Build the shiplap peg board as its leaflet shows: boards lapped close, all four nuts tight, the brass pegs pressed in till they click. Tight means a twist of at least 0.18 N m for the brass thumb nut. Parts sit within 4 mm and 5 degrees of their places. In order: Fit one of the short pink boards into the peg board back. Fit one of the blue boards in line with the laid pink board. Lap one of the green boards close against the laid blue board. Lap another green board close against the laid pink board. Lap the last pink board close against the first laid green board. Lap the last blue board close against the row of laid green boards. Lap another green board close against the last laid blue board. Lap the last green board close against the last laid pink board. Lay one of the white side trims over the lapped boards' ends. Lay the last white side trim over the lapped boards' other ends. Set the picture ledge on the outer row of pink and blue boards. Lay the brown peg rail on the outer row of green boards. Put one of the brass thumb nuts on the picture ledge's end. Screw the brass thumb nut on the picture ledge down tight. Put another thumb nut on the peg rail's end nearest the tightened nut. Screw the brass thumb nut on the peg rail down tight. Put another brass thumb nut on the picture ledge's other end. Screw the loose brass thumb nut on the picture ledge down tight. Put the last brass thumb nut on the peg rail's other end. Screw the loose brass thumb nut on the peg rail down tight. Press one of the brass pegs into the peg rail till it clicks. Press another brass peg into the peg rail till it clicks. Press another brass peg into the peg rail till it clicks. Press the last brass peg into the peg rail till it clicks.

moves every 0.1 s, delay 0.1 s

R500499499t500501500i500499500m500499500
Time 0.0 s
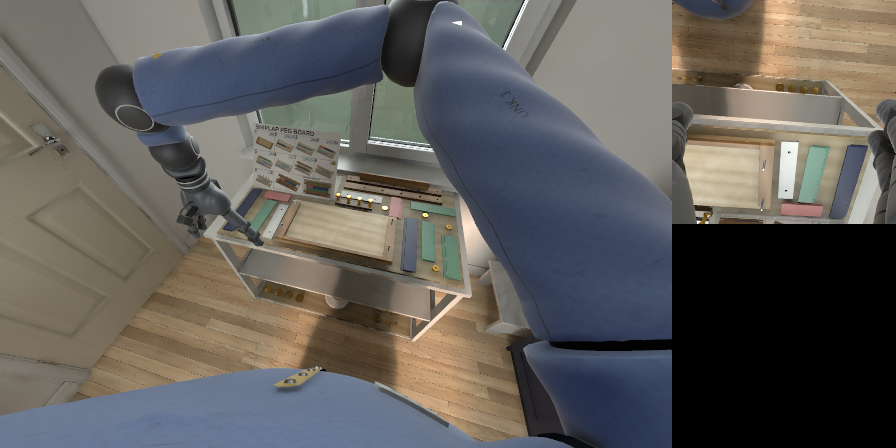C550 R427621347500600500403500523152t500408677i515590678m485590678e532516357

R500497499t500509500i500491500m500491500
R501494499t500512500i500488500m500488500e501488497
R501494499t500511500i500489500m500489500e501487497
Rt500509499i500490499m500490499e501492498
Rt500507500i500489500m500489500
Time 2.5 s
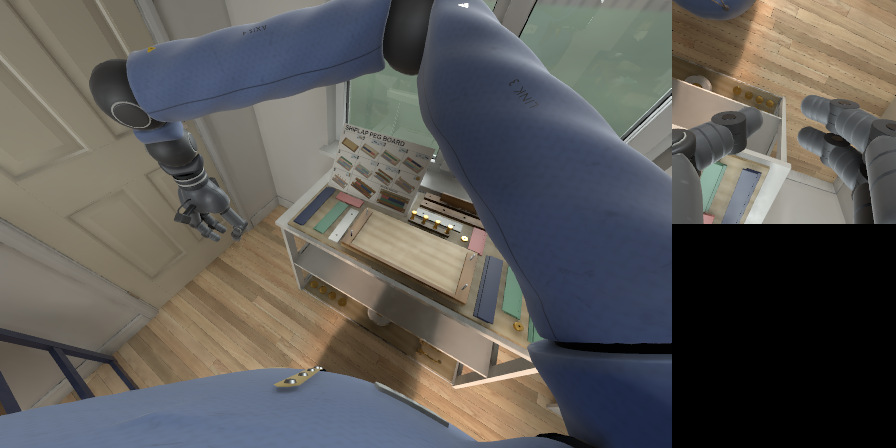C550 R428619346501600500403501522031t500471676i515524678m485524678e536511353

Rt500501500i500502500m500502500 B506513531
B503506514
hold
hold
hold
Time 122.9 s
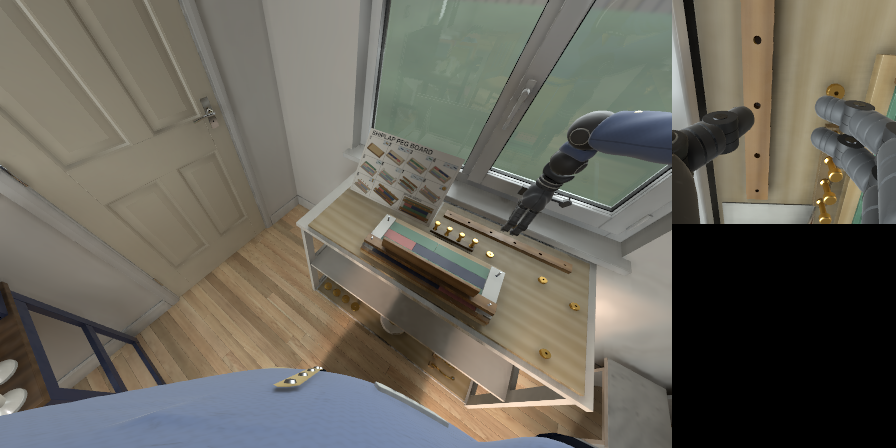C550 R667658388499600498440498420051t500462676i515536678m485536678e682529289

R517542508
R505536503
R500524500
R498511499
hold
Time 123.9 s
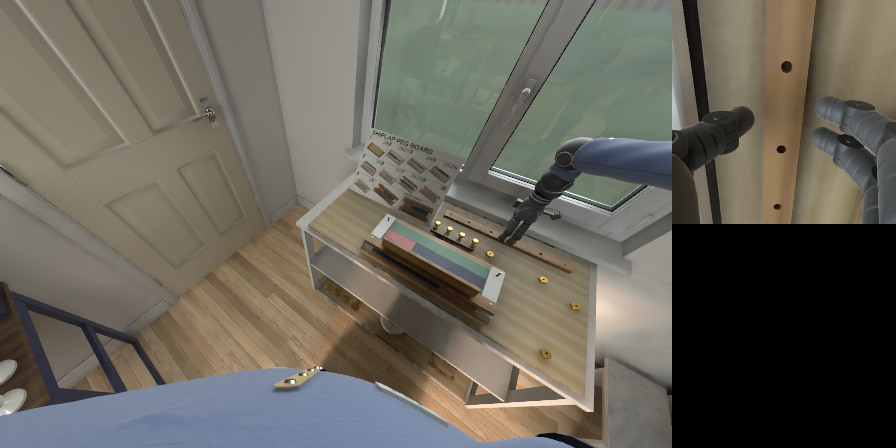C550 R674676391500600499440499420051t500462676i515536678m485536678e680540294

R498498499
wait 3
R499503500
R498507500e497505506
R498510500e498506505
R499510500e498508505
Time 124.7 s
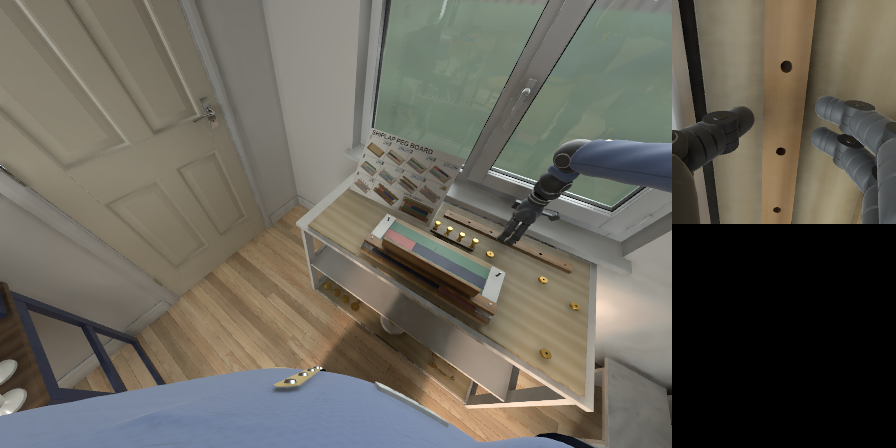C550 R674678391500600499440499420051t500462676i515536678m485536678e679540295

R499510499e497509506
R499508499t500504500i500496500m500496500
R499505499t500505500i500495500m500495500
R499501500i500495500
Rt500505500i500495500m500495500
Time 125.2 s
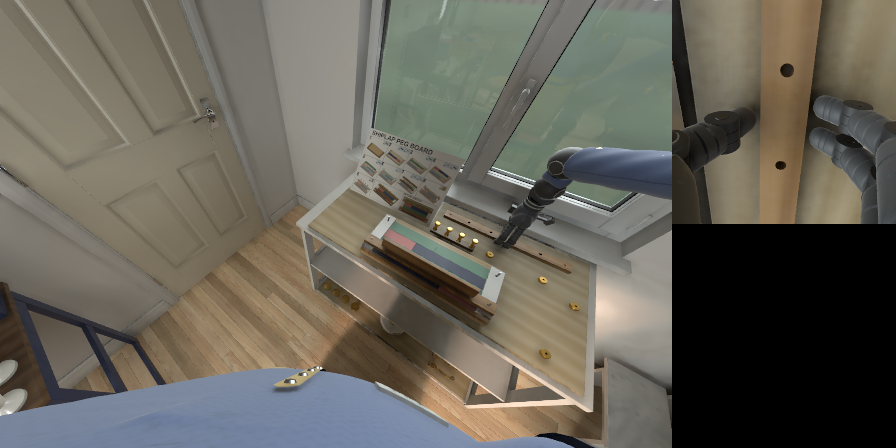C550 R674683391500600499440499420047t500465676i515534678m485534678e679543296

Rt500505500i500495500m500495500
Rt500505500i500495500m500495500
Rt500505500i500499500m500495500
Rt500501500m500499500
R499500499t500508497i500493498m500494498
R499498499t500517494i500487496m500487496
R499494499t500523492i500482495m500483495
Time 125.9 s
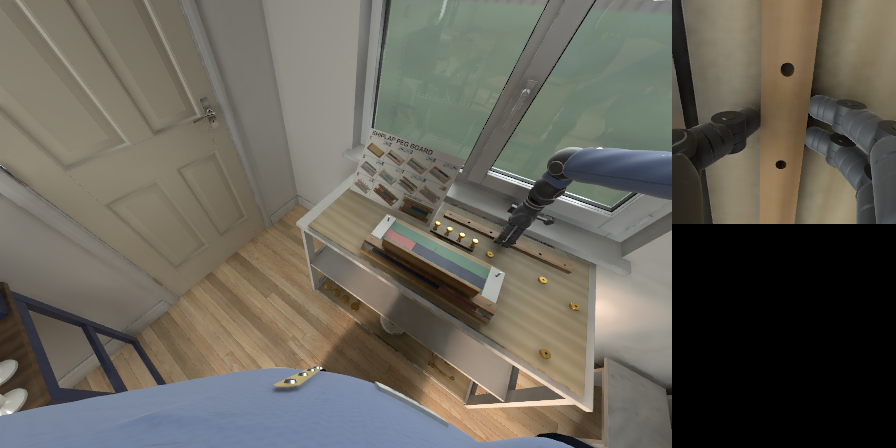C550 R674683391500600499440499420037t500469677i515529678m485529678e679543296

R499485499i500483495
R498473499i500482495m500483495
R494460495
R488453488
R475461475e510483478
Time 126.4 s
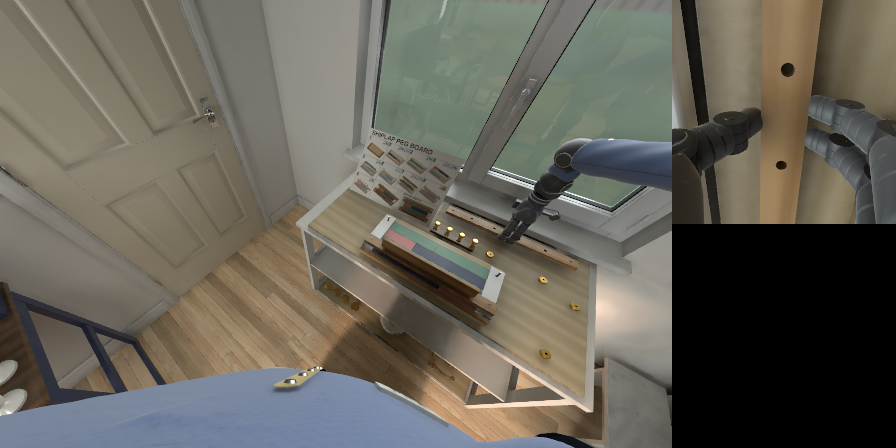C550 R673674390500600499440500420034t500471676i515528678m485528678e680538293

R462477463e511487475
R454491457
R452496458
R447499464
R442499472e500501501
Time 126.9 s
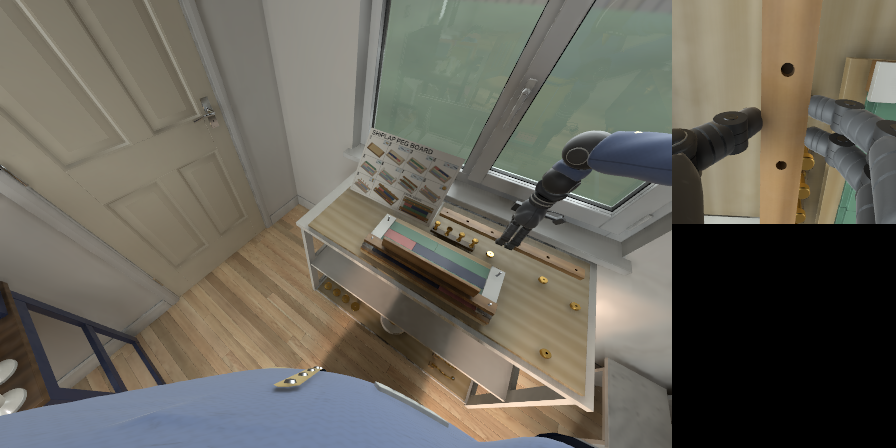C550 R655663373501600500440501420034t500471676i515528678m485528678e687532280

R437499486e492498518
R435498498e487499529
R435499511e480501541
R438499518e476501545
R442498521e473500545
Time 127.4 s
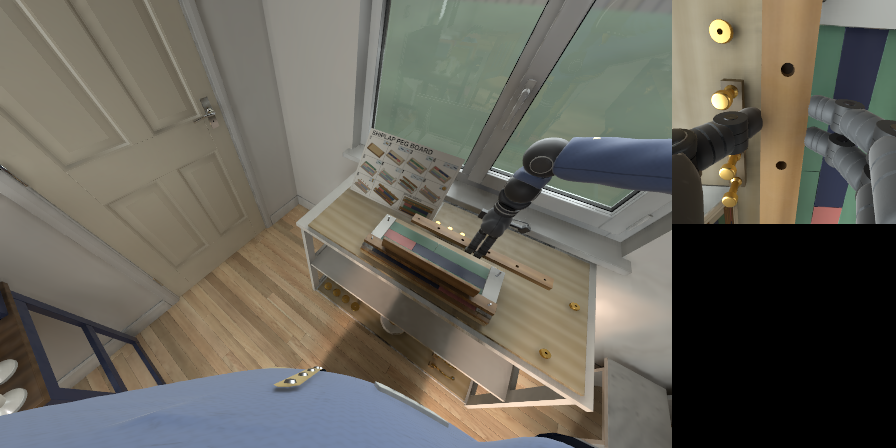C550 R624663368501600500440500420034t500471676i515528678m485528678e682532290

R449499519e475502539
R462503514e481506529
R477506508e488507518
R490505503
hold
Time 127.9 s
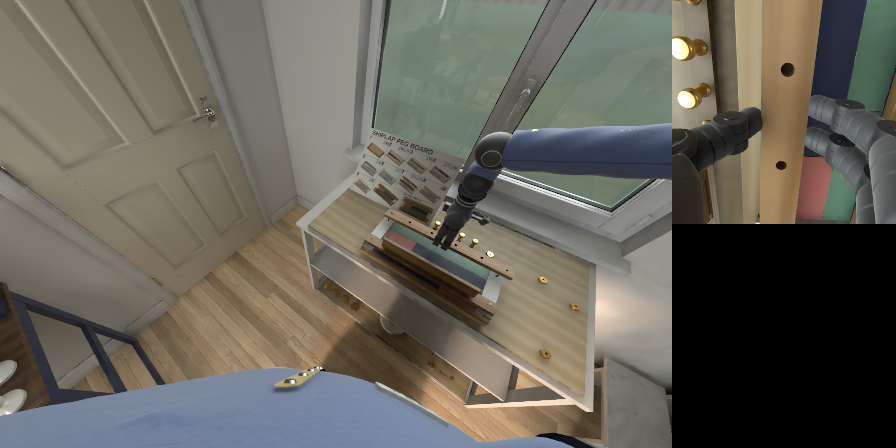C550 R602665376501600499440500420034t500471676i515528678m485528678e670532308

hold
hold
R499498501500500501500
R499499502498500501500
R500501501498500501500
